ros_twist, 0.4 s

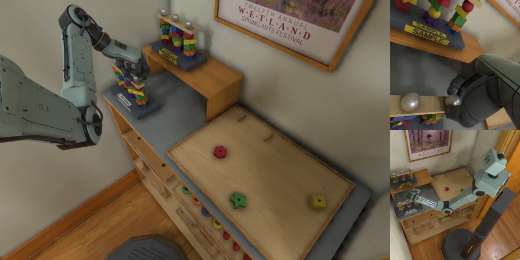R 603 206 176, 1 -2 -100, 54 -84 3, 18, tips 19 38 148, 31 75 150, 8 75 149, -13 51 68. Base. Camera 55 -283 678, 59 25 -76, 39 -92 0

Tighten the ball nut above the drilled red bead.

twist: {linear: {x: 0.001, y: -0.001, z: 0.000}, angular: {x: 0.00, y: 0.00, z: 0.76}}
gripper: {position: 0.021}
thumb: {thumb_x: -0.003, thumb_y: -0.018, thumb_z: 0.003}
index: {index_x: 0.002, index_y: 0.013, index_z: 0.003}
middle: {middle_x: 0.000, middle_y: 0.008, middle_z: 0.003}
ring: {ring_x: 0.000, ring_y: 0.000, ring_z: 0.000}
cmd_vel: {linear: {x: 0.000, y: 0.000}, angular: {z: 0.000}}
